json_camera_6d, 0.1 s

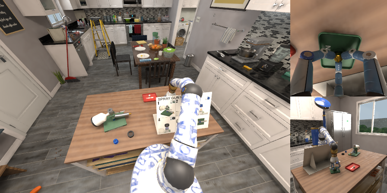R 240 59 970, 1 71 71, 72 49 -50, 16, tips 0 -18 132, 14 8 132, -13 7 131. Base. Head -10 45. Camera 745, 0 -71 -71
{"arm": {"position": [0.240, 0.059, 0.970], "rotation": [0.699, -0.508, 0.503, 0.715, 0.489, -0.499], "gripper": 0.016, "thumb": [0.000, -0.018, 0.132], "index": [0.014, 0.008, 0.132], "middle": [-0.013, 0.007, 0.131]}, "base": [0.000, 0.000, 0.000], "head": [-0.174, 0.787]}

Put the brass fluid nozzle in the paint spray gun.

{"arm": {"position": [0.240, 0.057, 0.969], "rotation": [0.699, -0.508, 0.503, 0.715, 0.489, -0.499], "gripper": 0.002, "thumb": [0.000, -0.014, 0.130], "index": [0.009, 0.005, 0.128], "middle": [-0.007, 0.004, 0.128]}, "base": [0.000, 0.000, 0.000], "head": [-0.173, 0.787]}
